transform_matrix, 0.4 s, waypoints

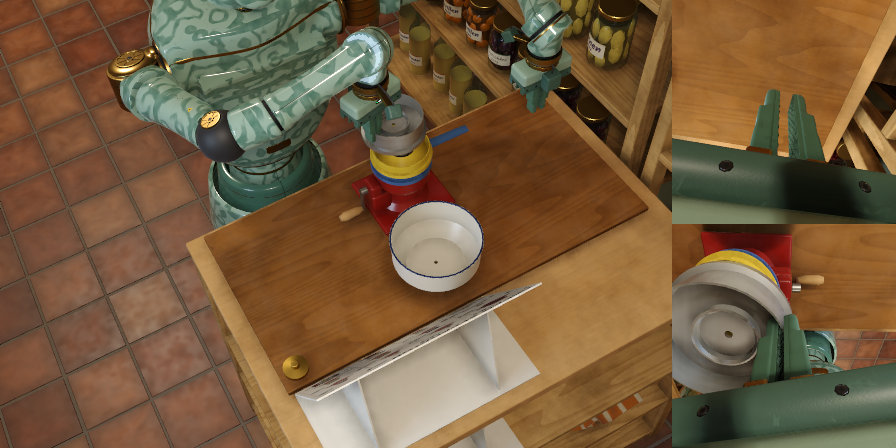R 432 113 269, 0 -1 -100, 27 -96 1, 3. L 469 463 194, 0 0 -100, -2 100 0, 10. Base. Camera 1457 -351 1533, -56 20 -81, 44 89 -8
right matrix: 0.962 0.274 0.003 0.432 0.274 -0.962 -0.008 0.113 0.000 0.009 -1.000 0.269; gripper: 0.003
left matrix: -1.000 -0.019 0.002 0.469 -0.019 1.000 0.001 0.463 -0.002 0.001 -1.000 0.194; gripper: 0.010
base: 0.000 0.000 0.000

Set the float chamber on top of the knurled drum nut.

right matrix: 0.956 0.292 0.004 0.429 0.292 -0.956 0.001 0.128 0.004 0.000 -1.000 0.271; gripper: 0.000
left matrix: -1.000 -0.019 0.005 0.470 -0.019 1.000 0.007 0.462 -0.005 0.007 -1.000 0.194
